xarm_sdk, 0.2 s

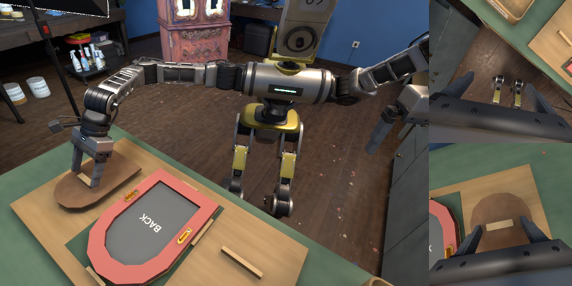R 528 -526 868, 46 -20 -87, -41 -91 -1, 82. L 486 186 1067, 0 0 -100, 0 -100 0, 110. Base. Camera 860 -122 1333, -76 -12 -64, -19 98 4
right.set_servo_cartesian([527.8, -526.0, 868.3, -179.6, -30.1, -24.6])
right.set_gripper_position(631)
left.set_servo_cartesian([485.8, 185.5, 1066.9, 180.0, -0.1, 0.1])
left.set_gripper_position(850)
base.move(0.0, 0.0, 0.0)

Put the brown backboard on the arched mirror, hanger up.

right.set_servo_cartesian([528.4, -525.9, 861.2, -179.5, -30.1, -24.7])
left.set_servo_cartesian([485.8, 185.6, 1066.9, 180.0, -0.1, 0.1])
base.move(-0.3, 0.0, 0.0)
